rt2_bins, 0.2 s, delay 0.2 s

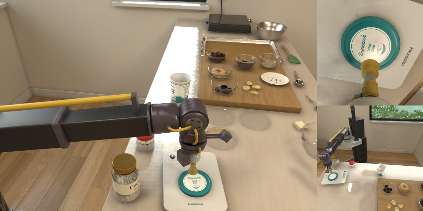R 547 673 67, 4 6 -100, 99 -12 4, 40. Camera 906 304 629, -68 48 -56, 58 82 0

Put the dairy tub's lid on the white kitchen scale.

0 124 122 143 150 111 127 0
